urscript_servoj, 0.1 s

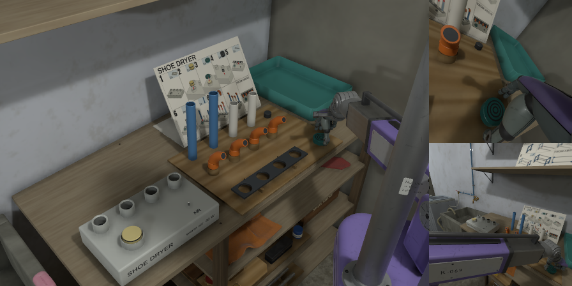R joints -19 78 130 -2 -41 4, 716 247 40, 0 0 -100, 96 29 0, 77, tips 16 1 122, 24 92 122, 6 93 123, -9 31 78, -18 32 70. Torso joints 706. Base. Camera -578 339 918, 78 19 -60, 23 -97 0
servoj([-0.3392, 1.3651, 0.130, -0.0348, -0.7182, 0.0635])
rq_move(45)
set_thumb([0.016, 0.001, 0.122])
set_index([0.024, 0.092, 0.122])
set_middle([0.006, 0.093, 0.123])
set_ring([-0.009, 0.031, 0.078])
set_little([-0.018, 0.032, 0.070])
set_torso([0.706])
set_base([0.000, 0.000, 0.0000])

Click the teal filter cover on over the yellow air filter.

servoj([-0.3406, 1.3493, 0.132, -0.0368, -0.7016, 0.0664])
rq_move(93)
set_thumb([0.015, 0.010, 0.122])
set_index([0.024, 0.083, 0.123])
set_middle([0.006, 0.082, 0.123])
set_ring([-0.009, 0.031, 0.077])
set_little([-0.018, 0.032, 0.071])
set_base([0.000, 0.000, 0.0001])
